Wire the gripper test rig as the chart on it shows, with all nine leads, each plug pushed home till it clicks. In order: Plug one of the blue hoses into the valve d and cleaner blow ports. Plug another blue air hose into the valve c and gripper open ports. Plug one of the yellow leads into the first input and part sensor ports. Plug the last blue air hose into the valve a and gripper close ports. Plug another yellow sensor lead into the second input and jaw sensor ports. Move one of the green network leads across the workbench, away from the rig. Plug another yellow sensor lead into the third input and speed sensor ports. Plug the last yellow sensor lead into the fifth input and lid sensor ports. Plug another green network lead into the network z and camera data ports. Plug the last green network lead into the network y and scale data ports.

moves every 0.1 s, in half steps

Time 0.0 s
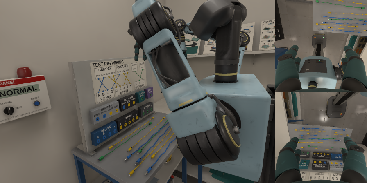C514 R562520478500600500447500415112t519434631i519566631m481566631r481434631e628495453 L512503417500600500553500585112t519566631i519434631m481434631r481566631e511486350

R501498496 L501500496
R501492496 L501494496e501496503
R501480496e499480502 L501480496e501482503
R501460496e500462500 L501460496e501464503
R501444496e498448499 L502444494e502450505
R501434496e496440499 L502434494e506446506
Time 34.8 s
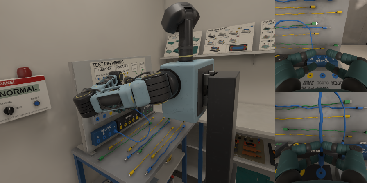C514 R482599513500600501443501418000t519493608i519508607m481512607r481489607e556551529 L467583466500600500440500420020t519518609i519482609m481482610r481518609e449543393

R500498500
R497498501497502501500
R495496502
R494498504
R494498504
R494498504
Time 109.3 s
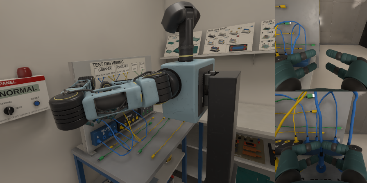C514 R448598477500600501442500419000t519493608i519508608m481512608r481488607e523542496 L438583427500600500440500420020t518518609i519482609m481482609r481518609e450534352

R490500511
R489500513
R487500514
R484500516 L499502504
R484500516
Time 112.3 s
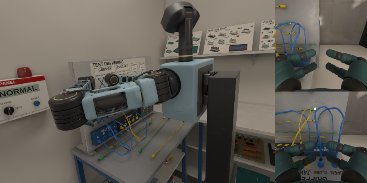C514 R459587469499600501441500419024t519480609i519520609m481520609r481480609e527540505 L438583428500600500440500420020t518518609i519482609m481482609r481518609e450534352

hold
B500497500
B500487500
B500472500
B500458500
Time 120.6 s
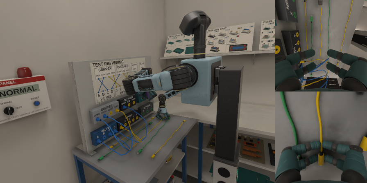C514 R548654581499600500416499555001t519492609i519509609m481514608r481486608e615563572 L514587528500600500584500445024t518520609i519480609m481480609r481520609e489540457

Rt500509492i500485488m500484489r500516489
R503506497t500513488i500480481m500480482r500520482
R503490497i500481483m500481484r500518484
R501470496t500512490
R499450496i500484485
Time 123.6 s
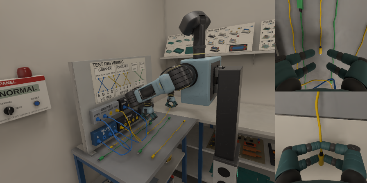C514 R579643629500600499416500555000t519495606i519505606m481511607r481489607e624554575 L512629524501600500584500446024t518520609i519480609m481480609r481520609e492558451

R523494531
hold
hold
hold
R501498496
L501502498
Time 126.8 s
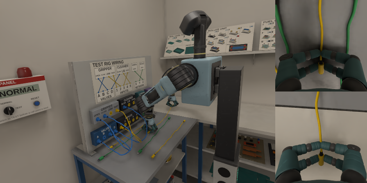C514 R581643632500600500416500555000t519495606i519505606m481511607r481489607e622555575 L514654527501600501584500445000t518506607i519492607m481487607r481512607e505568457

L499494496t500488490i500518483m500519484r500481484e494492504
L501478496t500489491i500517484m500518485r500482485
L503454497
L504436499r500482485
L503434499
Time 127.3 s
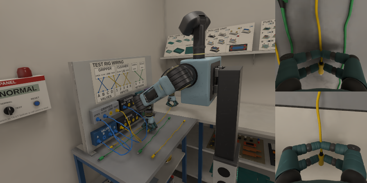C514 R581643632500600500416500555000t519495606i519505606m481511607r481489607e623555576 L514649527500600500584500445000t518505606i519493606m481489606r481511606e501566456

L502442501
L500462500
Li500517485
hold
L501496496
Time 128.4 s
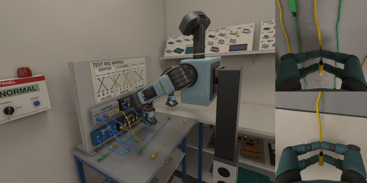C514 R580641630500600500415500552000t519495606i519505606m481511607r481489607e624554576 L514639528501600500582500442000t518505606i519493607m481489607r481511607e498562455

R441438414500468506500 L503406491500534500500e470456496
R431430402499464508500 L505392491500540500500e467448497
R426426396499462508500e526468505 L503384491500544500500m500518484e468444500
R422426395499460508500e513472505 L505382491498544499500e473444499
R423426393497458508500 L503382491498544499500
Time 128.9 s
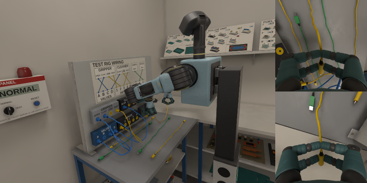C514 R565627610495600500404495528000t519495606i519505606m481511607r481489607e632547576 L515617526500600501562500421000t518505606i519494606m481489607r481511607e491553453

R422426395497458508500 L503382491498544499500
R424426395497458508500 L502382488498546499500
R422426395497458508500 L499384485498546499500
R421428392499458508500 L495392479498546499500
R419434391499458508500 L482410466500546500500
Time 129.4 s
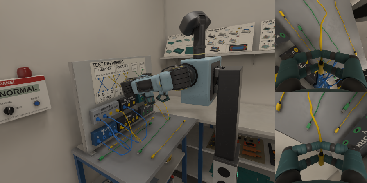C514 R549613590490599497401490499000t519495606i519505606m481511607r481489607e630545577 L515594524500600500534500406000t518505606i519494606m481489607r481511607e487543452

R418442389499458508500 L467430450500546500500
R415450386497458508500 L448454431498544499500e463470436
R413456385497458508500e427512504 L433472417498544499500e461480418
R414462383499460508500 L422486407498544499500
R414464383499460508500 L420492402498546499500
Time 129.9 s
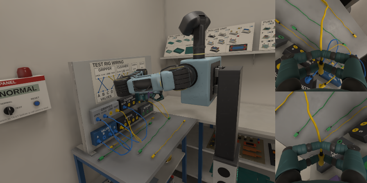C514 R532604567486599493405485471000t519495606i519505606m481511607r481489607e618548578 L503586510500600500504500400000t518505606i519494606m481489607r481511607e480538439

R416466384499460508500t500511491 L417494399498546499500
R414466383499458508500 L417494399498546499500
R413466385499458508500 L416496401498546499500
R413466385499458508500 L416496401497546501500
R415466386499458510500 L416496401497546501500
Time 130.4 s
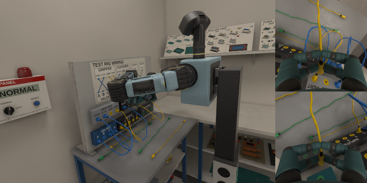C514 R517598546484598489417481448000t519495606i519505606m481511607r481489607e598551575 L488586492501600500475500403000t519505606i519494606m481489607r481511607e477537417

R415466386499458510500e393494461 L414494400499546502500e510484398
R414466388499458510500e392490452 L414494400500544500500
R415472390500460511500e398488447 L417494403500544500500
R427508405500466513500e420504449 L430496416498538499500
R442550423499472515500 L444496436497530501500
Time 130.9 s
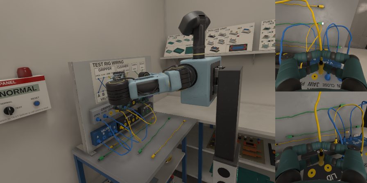C514 R498593522482597484437476426000t519495606i519505606m481511607r481489607e578549566 L470585471501600500445501416000t519505606i519494606m481489607r481511606e480534397

R465594454499482516500 L465498460497518501500
R486624480499492516500
R499640497498498518500 L498498495499504502500
R502644501498500518500
R495638496497500516500
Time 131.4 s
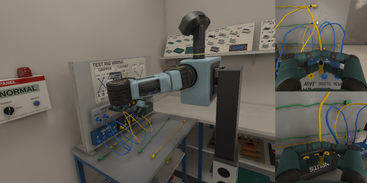C514 R494618518473594481445469423000t519495606i519505606m481511607r481489607e578560561 L467585468500600500440500420000t519505606i519494606m481489607r481511606e481534393

R483626488497500514500
R465594479
R450562472
R441536469
R438524470501502503500i500483484
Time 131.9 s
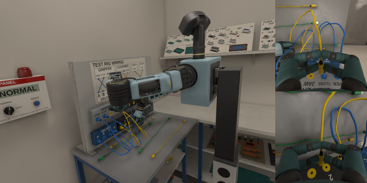C514 R486633513469593480447465423000t519494607i519506607m481511607r481489607e574567551 L467585468500600500440500420000t519505606i519494606m481489607r481511606e481534393

R444518485
R454514499
R472510507
hold
hold
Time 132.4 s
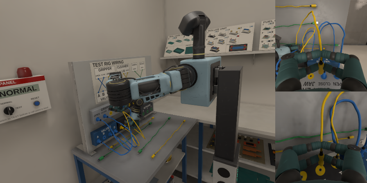C514 R477636512468593480446465423000t519494607i519506607m481511607r481489607e567566543 L467585468500600500440500420000t519505606i519494606m481489607r481511606e481534393

hold
hold
hold
hold
L504498501
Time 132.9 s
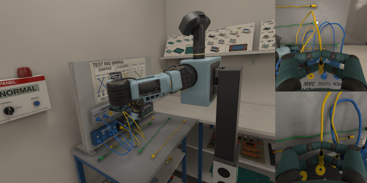C514 R477636512468593480446465423000t519494607i519506607m481511607r481489607e567566543 L467585468500600500440500420000t519505606i519494606m481489607r481511606e481534393

R503500503 L505498504
Li500516485
R503500503
hold
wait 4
R499498504
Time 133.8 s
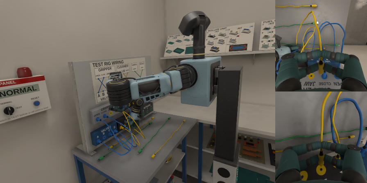C514 R477636512468593480446465423000t519494607i519506607m481511607r481489607e567567543 L467585468500600500440500420000t519504606i519494606m481489607r481511606e481534393

R496498505
R494498506500502500500i500483483
R493498508
R491498507
R491498507500502500500
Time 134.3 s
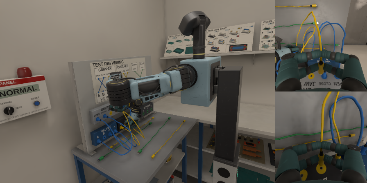C514 R475636514468593481446465424000t519494607i519506607m481511607r481489607e566566541 L467585468500600500440500420000t519505606i519494606m481489607r481511606e481534393

R494498506
R495498507
R495498507
R495498507
R498496506
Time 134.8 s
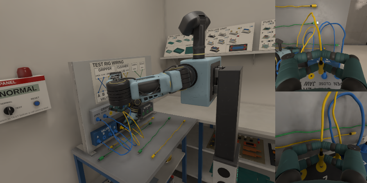C514 R474636515468593481445465424000t519494607i519506607m481511607r481489607e564565540 L467585468500600500440500420000t519505606i519494606m481489607r481511606e481534393

R498494506
R500492506
R497492508
R497492509
R494494511
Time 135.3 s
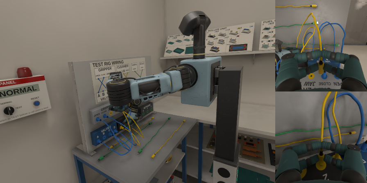C514 R473635515468593481445465424000t519494607i519506607m481511608r481489607e564565539 L467584468500600500440500420000t519505606i519494606m481489607r481511606e481534393

R492494512t500512490
R489496513
R488496515
R487496514m500481482
R489498513
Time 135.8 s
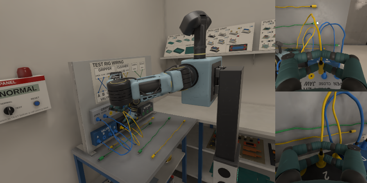C514 R472635516468593481445465424000t519494607i519506607m481511608r481489607e562564538 L467584468500600500440500420000t519505606i519494606m481489607r481511606e481534393

hold
hold
hold
R495498509
R501498504t500509492i500486486m500483485r500516486
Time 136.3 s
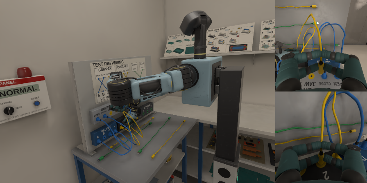C514 R472635516468593481445465424000t519494607i519506607m481511608r481489607e562564537 L467584468500600500440500420000t519505606i519494606m481489607r481511606e481534394

R506498500500500500500t500501497i500496494m500492493r500508494
R507498498t500491502i500508501m500503500r500497501
Rt500489502i500512502m500507501r500494502
Rt500488503i500513503m500507501r500493502
R507494498t500493501i500511502m500506501e499492504
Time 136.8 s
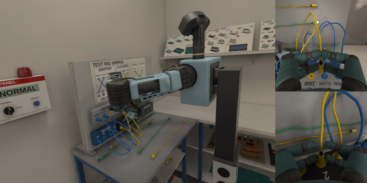C514 R472635517468593481445465424015t519484609i519515608m481516609r481484609e563564539 L466585469500600500440500420000t519505606i519494606m481489607r481511606e481534393

R518478498t500498501i500508502m500502501r500498501
R531462496t500501500 L506500502
R561462489504500495500t500501500m500499500r500501500 L502508518
R583468487508500488500 L499516538
R594478505517500476500i500500501 L494530566
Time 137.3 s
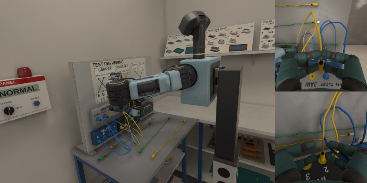C514 R481629515470594484444469423024t519482609i519522610m481518609r481482609e568564547 L466586471500600500440500420000t519505606i519494606m481489607r481511606e480534395

R589486531524500468500i500499500 L489540581
R582488552528500461500i500498500 L479552579
R574482560528500461500i500497499 L471556566
R557448549522500467500i500496499e491458520 L468550548
R539408533515500476500 L471538534
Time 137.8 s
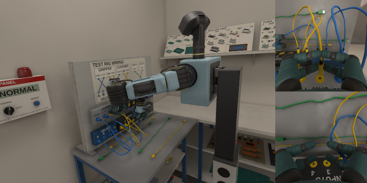C514 R495626524490600500440494420022t519482609i519520610m481518609r481482609e570560554 L462596484501600499440500420000t519505606i519494606m481489607r481511606e477539410

R522376516 L480522521
R513360506 L490510509
R508354503500500494500
R507354498
R522366484498500495500
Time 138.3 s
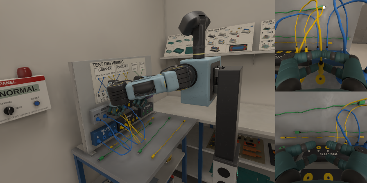C514 R498597526497600503440500420020t519482609i519518609m481518609r481482609e569548558 L459598487500600500440500420000t519505606i519494606m481489607r481511606e477540413

R540384470496500494500
R554416462496500494500e504468514 Lm500519484
R553444463e503480510
R541472474498500495500
Lt500489491r500481484
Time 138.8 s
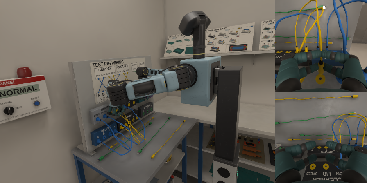C514 R506584520499600501440500420020t519482609i519518609m481518609r481482609e569543561 L459598487500600500440500420000t519504606i519494606m481489607r481511607e477540412

R511494493
hold
hold
Li500517484m500519483
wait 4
L502496501
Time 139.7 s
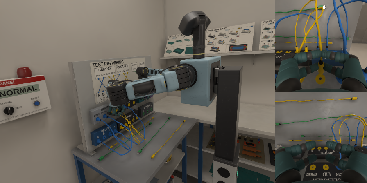C514 R507583519500600500440500420020t519482609i519518609m481518609r481482609e569543561 L459598487500600500440500420000t519504606i519494607m481489608r481511607e477540412

L499496504500498500500
L495498507
L492498510
L492498510
L492498510
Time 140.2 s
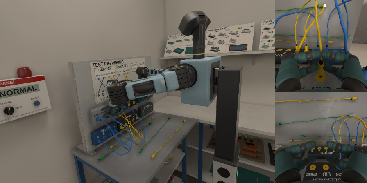C514 R507583519500600500440500420020t519482609i519518609m481518609r481482609e569543561 L457598488500600500441500419000t519504606i519494607m481489608r481511607e477540414

L492498510
L493498508
L494498506
L494498504
L496500505
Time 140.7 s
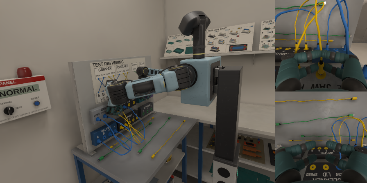C514 R507583519500600500440500420020t519482609i519518609m481518609r481482609e569543561 L455598490500600500441500419000t519504606i519494607m481489608r481511607e477540416

L494500506
L493500508
R502500501 L490500509
L490500511
L488500511
